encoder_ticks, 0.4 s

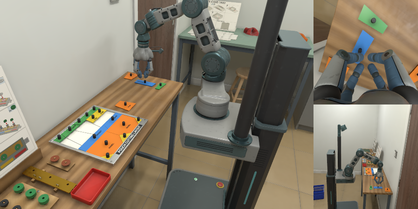R joints 84 -72 22 102 -1 56 -78, 461 -243 68, 0 1 -100, 39 92 1, 22, tips 0 -20 157, 20 0 157, 0 21 157, -20 0 157. Torso joints 537. Base. Camera 66 929 634, 22 -82 -53, -96 -27 3
3001,1231,2297,3205,2038,2689,1157,22,0,-20,157,20,0,157,0,21,157,-20,0,157,537,0,0,2048

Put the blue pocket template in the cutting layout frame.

3025,1236,2307,3189,2047,2692,1161,22,0,-20,157,20,0,157,0,20,157,-20,0,157,537,0,0,2048
